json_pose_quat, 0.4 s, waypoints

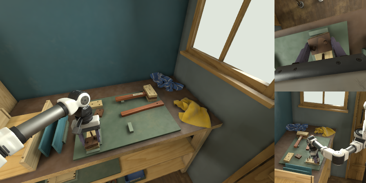R 617 86 59, -26 1 -97, 2 100 0, 57. Base. Camera 253 -26 594, 76 -24 -61, -30 -95 0
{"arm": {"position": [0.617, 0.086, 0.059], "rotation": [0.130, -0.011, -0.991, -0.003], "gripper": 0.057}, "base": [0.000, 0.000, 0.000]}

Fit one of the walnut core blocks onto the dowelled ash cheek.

{"arm": {"position": [0.617, 0.086, 0.052], "rotation": [0.131, -0.011, -0.991, -0.003], "gripper": 0.072}}
